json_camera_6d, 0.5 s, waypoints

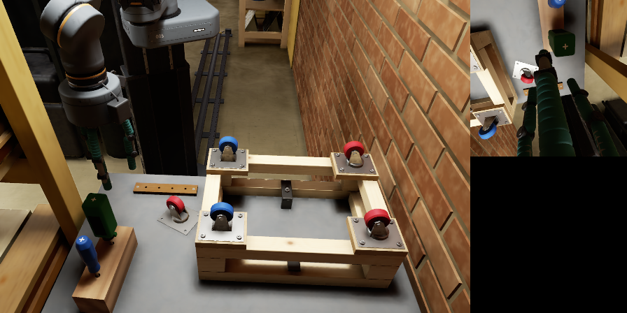R -254 28 724, -2 78 63, -86 31 -41, 66. Base. Camera 775, 1 -76 -65
{"arm": {"position": [-0.254, 0.028, 0.724], "rotation": [0.513, 0.548, -0.660, -0.858, 0.309, -0.410], "gripper": 0.066}, "base": [0.000, 0.000, 0.000]}

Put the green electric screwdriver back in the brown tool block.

{"arm": {"position": [-0.218, -0.004, 0.735], "rotation": [0.513, 0.552, -0.657, -0.858, 0.311, -0.409], "gripper": 0.066}, "base": [0.000, 0.000, 0.000]}
